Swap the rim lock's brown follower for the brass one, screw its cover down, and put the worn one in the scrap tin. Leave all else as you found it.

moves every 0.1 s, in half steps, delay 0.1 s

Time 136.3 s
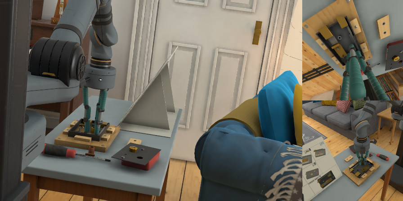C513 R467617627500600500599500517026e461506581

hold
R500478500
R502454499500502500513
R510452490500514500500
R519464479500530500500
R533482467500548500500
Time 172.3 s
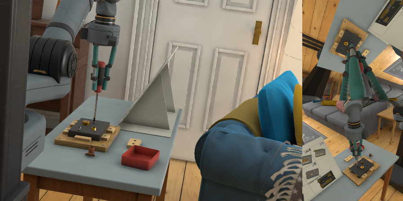C513 R466586643500600501551500586028e457505585

R503510500497620500500e501504504
R503510500499620498500e501502502
R503510500499620498500e498502501
R503510500497620500500
R503510500497620500500
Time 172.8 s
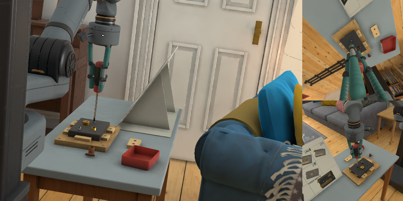C513 R466586643500600501600501491028e457505585

R502510499499620498500
R502508499499620498500
R503508500499618498500
R503508500497620500500
R502508499498620497500
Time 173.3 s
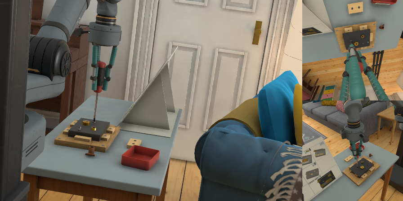C513 R466586643499600501535501406028e455504586

R500508500498620497500
R500508500498618497500
R502508499499618498500
R502508499499620498500
R500508500499620498500e497500502
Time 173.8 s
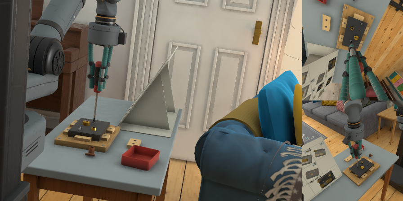C513 R466586643499600500431500428028e453503586

R500508500498610497500e497500502
R500500500499568498500e497498502
R503492500500518500500
R503490500499456498500
R503492500500406500500
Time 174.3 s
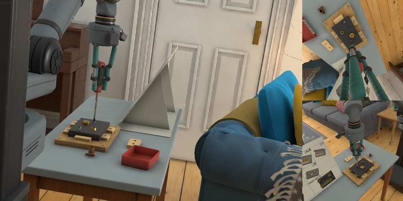C513 R466586643499600500400499492028e452503586

R500498500500386500500
R501502502501382502500
R500500500501382502500
R500498500501384502500
R501498502501384502500
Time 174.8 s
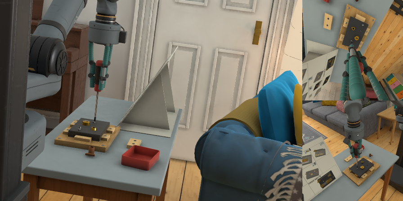C513 R466585643500600500454500411028e454503586

R500500503501384502500
R498500501500382500500
R500500500500382500500
R500500500500382500500
R500500500500382503500
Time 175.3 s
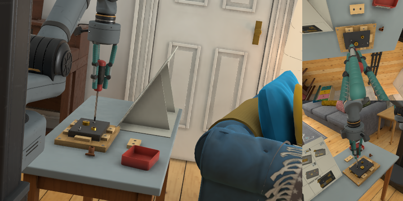C513 R466585643500600500560500420028e455504586

R500500500500384503500
R498500501500384500500
R498500501500382500500
R497500500500382500500
R499500498501382502500
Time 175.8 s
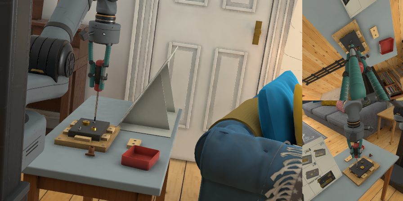C513 R466585644500600500598500519028e456505586

R499500498501382502500
R499500498501382502500
R499500498500382500500
R500498497500382500500
R502498499500390500500
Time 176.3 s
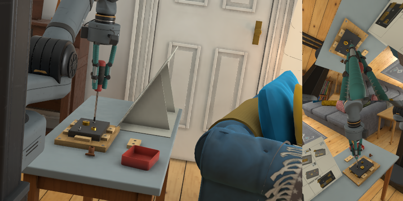C513 R466585643500600500526500597028e457505585

R500500500500432500500
hold
hold
R500498500500500500500
hold
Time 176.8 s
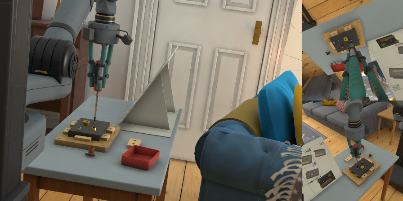C513 R466585643500600500473500596028e457506585

R500500500
hold
R498504501
R498510501500498500500
R498512501
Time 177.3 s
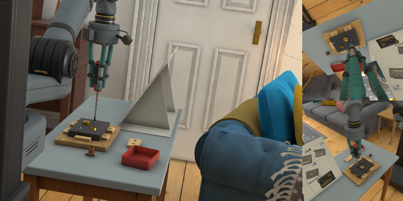C513 R466586643500600500473500596028e457506585

R500510500500508500500
R500510500500550500500e504506499
R501508502500594500500
R501510502500614500500
R501510502498620501500
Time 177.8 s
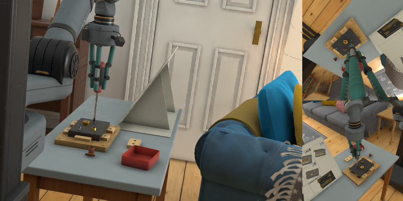C513 R465586643500600501519499598028e457506585

R501510502498620501500
R501510502500620500500
R501510502500620500500
R501510502498620501500
R503510500498620501500
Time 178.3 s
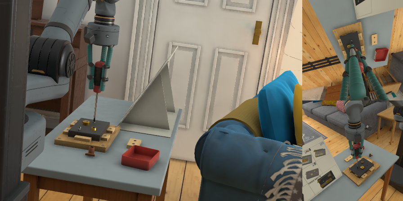C513 R466586643500600500597500525028e456505586

R503508500500620500500e504500499
R502508499500620500500
R503510500500620500500
R501508502498618501500
R500508500497620500500
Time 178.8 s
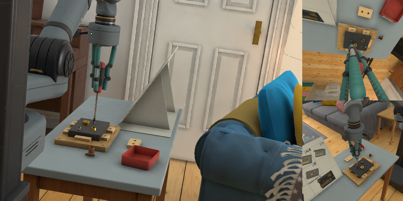C513 R466586643500600500564500423028e456505586

R500508500499620498500
R499508498499620498500
R500508500500618500500
R500508500500620500500
R500508500500620500500
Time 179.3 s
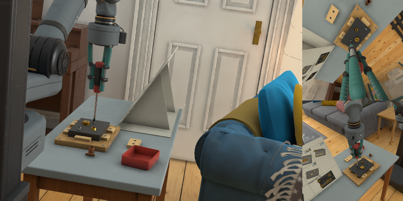C513 R466586643500600500459500409028e454504586

R500508500499620498500
R498508501499620498500
R500508500499610498500
R500500500500568500500
R501492502498518501500
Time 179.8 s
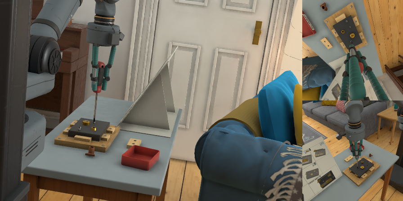C513 R466586643500600500401500490028e451503587

R501490502498456501500
R502492499501406502500e515500494
R502498499503386500500e515500494
R503500500501384502500
R501500502501384502500
